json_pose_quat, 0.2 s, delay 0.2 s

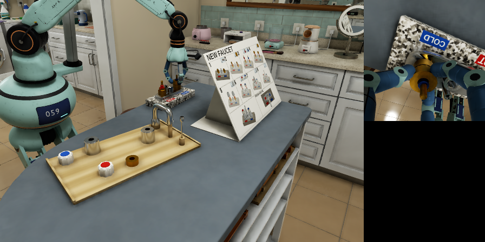R 415 394 918, -1 -1 -100, -9 -100 1, 27, tips 0 -22 145, 19 6 145, -17 16 145. Camera 1140 -494 1292, -55 70 -45, 79 62 0
{"arm": {"position": [0.415, 0.394, 0.918], "rotation": [0.006, 0.999, -0.047, -0.006], "gripper": 0.027, "thumb": [0.000, -0.022, 0.145], "index": [0.019, 0.006, 0.145], "middle": [-0.017, 0.016, 0.145]}}

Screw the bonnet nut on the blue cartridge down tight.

{"arm": {"position": [0.413, 0.395, 0.919], "rotation": [0.008, 0.998, -0.068, -0.004], "gripper": 0.013, "thumb": [0.001, 0.002, 0.133], "index": [-0.015, 0.005, 0.126], "middle": [0.005, -0.017, 0.123]}}
